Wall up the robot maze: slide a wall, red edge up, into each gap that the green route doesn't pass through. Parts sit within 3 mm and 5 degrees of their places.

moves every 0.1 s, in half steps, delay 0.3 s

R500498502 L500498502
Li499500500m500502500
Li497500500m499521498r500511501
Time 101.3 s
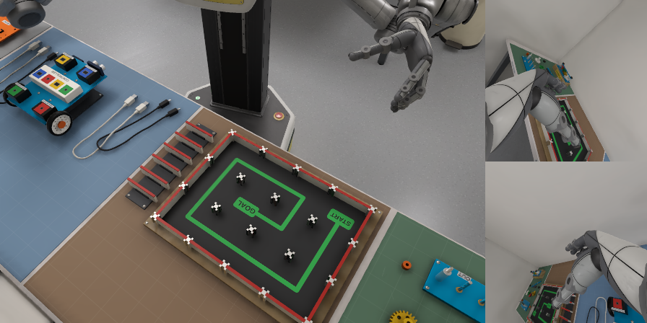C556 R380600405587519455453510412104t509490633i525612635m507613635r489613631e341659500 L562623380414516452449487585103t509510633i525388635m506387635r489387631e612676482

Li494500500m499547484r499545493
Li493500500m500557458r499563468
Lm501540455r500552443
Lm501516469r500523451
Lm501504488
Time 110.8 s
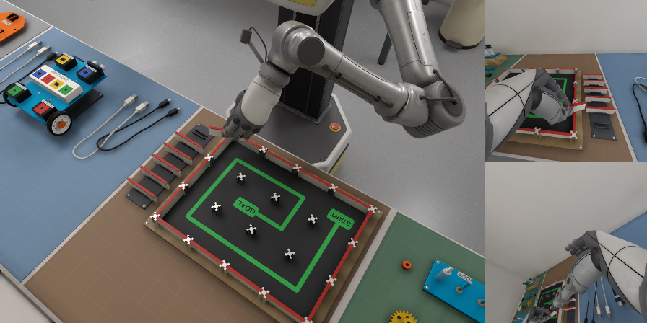C556 R410600440570519431429510430104t509490633i525612635m507613635r489613631e400659543 L495663380451587506512500599000t517457633i518441635m507451568r489454560e602654387

L556500462500460496500t503470485e524450486
L556498462498460498500t503470485e524440486
L556498462498460498500t503470485e522440488
L554498462500462496500t503470485e516438488
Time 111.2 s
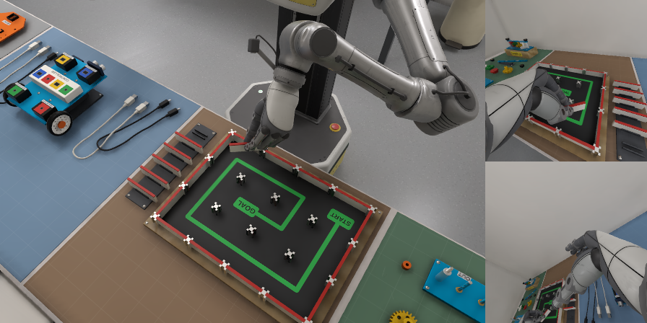C556 R410600440570519431429510430104t509490633i525612635m507613635r489613631e400659543 L506663372452588493487500599000t517457633i518441635m507451568r489454560e607648386

L554498462500462496500t503470485e514436488
L554498462498462496500t503470485e510440490
L554498462498462496500t503470485e508446492
L554498462500460498500t503470485e504450494
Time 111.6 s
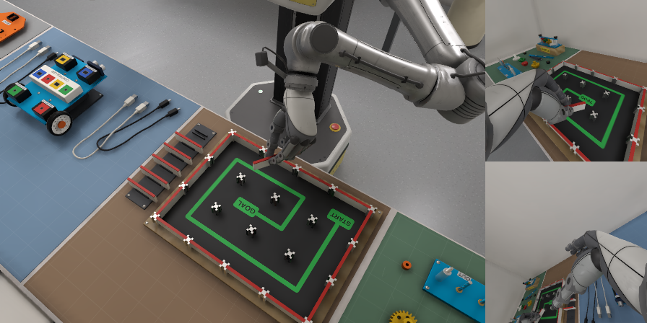C556 R410600440570519431429510430104t509490633i525612635m507613635r489613631e400659543 L519663361459588477455502589000t517457633i518441635m507451568r489454560e612634383

L554498462500460498500t503470485e498456496
L552498462500462496500t503470485e496458496
L552502462500464496500t503470485e498454496
L550506462500468498500t503470485e502458498
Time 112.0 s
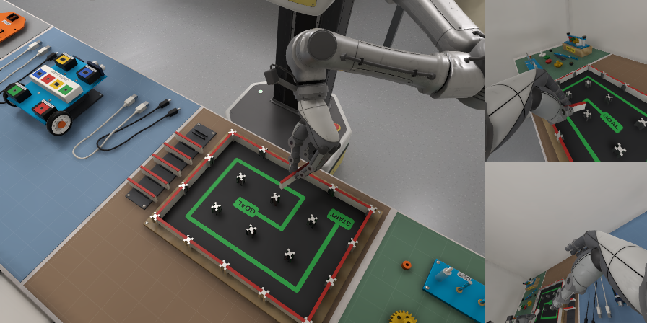C556 R410600440570519431429510430104t509490633i525612635m507613635r489613631e400659543 L529663353467588467433503575000t517457633i518441635m507451568r489454560e614623382

L540510470500478498500t503470485e502470500
L528512482t503470485e504480500
L514508492t503470485e502490500
Lt503470485
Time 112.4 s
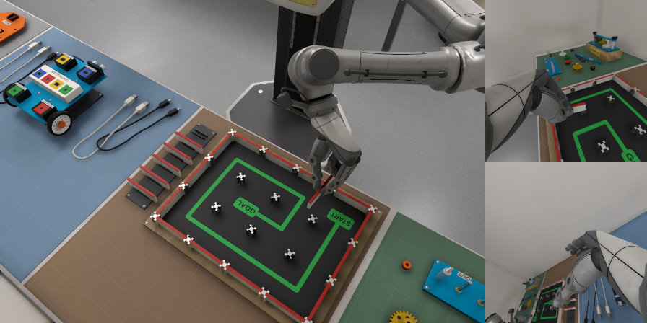C556 R410600440570519431429510430104t509490633i525612635m507613635r489613631e400659543 L541665344477589461418504557000t517457633i518441635m507451568r489454560e616614382

Lt503470485
Lt503470485
Lt503470485
L502498502t503470485
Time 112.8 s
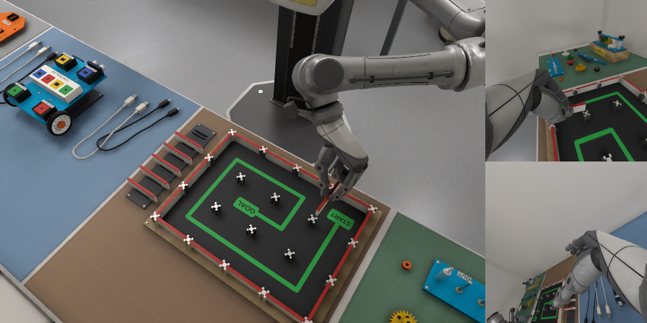C556 R410600440570519431429510430104t509490633i525612635m507613635r489613631e400659543 L542666343477589461418504557000t517457633i518442635m507451568r489454560e616612383

Lt503470485
L502498504t503470485
Lt503470485
L500498502t503470485
Lt503470485
Lt503470486
L500500502498498500500t503470486
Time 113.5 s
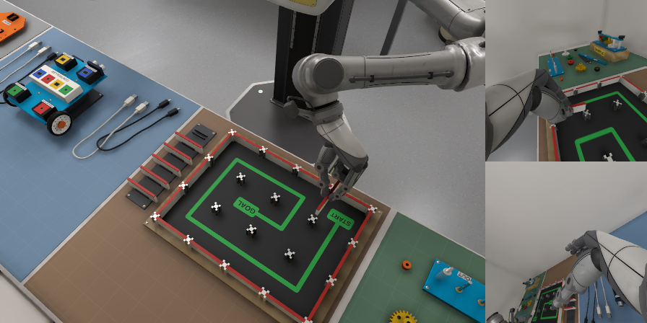C556 R410600440570519431429510430104t509490633i525612635m507613635r489613631e400659543 L542666343477589461418504557000t517457633i518442635m507451568r489454560e617612383

L498504506498496498500t503470485
Re500502496 L496508506498494498500t503470485e480500492
L496508506496494498500t503470485e478498492
L496508508496496498500t503470485e482504494
L496508508498496498500t503470485e480504492
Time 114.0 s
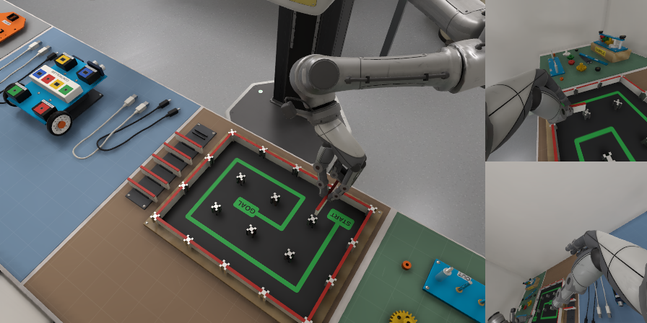C556 R410600440570519431429510430104t509490633i525612635m507613635r489613631e400659543 L541667344479589459417506555000t517457633i518441635m507451568r489454560e614612382

L498508504498494498500t503470485e480502494
L502506502t503470485e484496494
L504508500500498500500t503470485e494496498
Re500500498 L504506500500496500500t503470485e492494498
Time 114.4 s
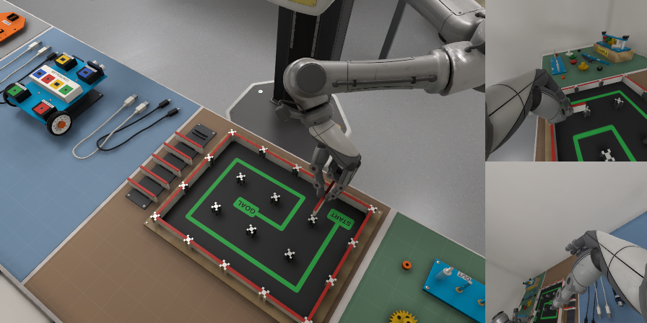C556 R410600440570519431429510430104t509490633i525612635m507613635r489613631e400659542 L540669345482588456415508551000t517457633i518441635m507451568r489454560e611612381

L502506500t503470485e486490496
L500502498500500500500t503470485e492490498
L500502498500504500500t503470485e500492500
L502504500500508502500t503470485e504486502
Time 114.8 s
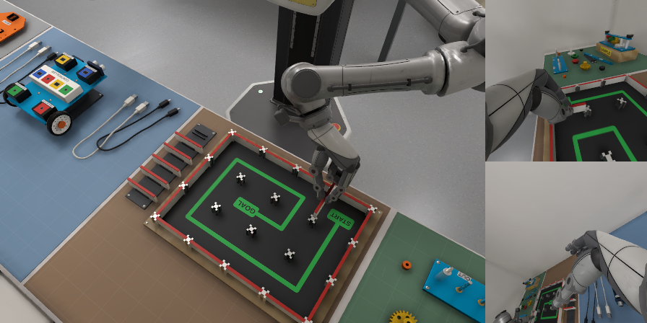C556 R410600440570519431429510430104t509490633i525612635m507613635r489613631e400659543 L541671344483588456414509550000t517457633i518441635m507451568r489454560e609610380

L504506500498506502500t503470485
L502504500498498502500t503470485
L500504502498494502500t503470485
L502508502496498502500t503470485
